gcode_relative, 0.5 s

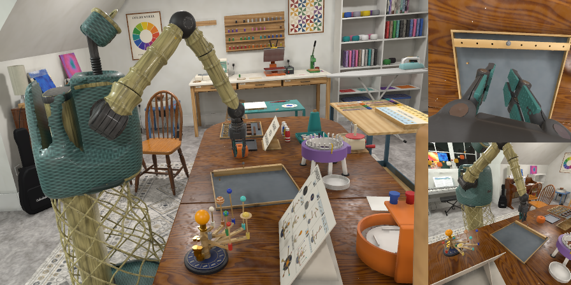R 682 -28 923, 6 10 -99, 89 -45 1, 29. Base. Camera 132 -1646 1560, 24 92 -32, 96 -27 -8

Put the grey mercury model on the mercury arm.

G91 G1 X42.3 Y74.9 Z-27.7 A-0.4 B0.6 C0.5 S29.2
